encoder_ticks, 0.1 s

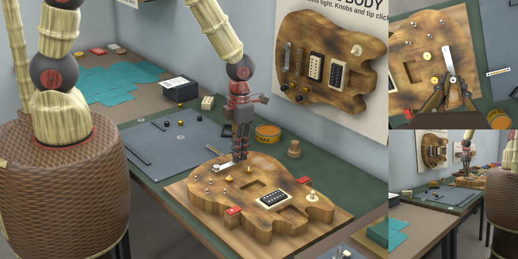R joints 20 15 39 96 0 30 162, 506 -171 919, -1 0 -100, 4 100 0, 15. Torso joints 288. Base. Camera -166 -1270 1695, 38 79 -47, 90 -44 -2
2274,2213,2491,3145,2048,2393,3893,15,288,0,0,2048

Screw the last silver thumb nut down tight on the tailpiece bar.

2275,2212,2492,3147,2048,2389,3847,27,288,0,0,2048
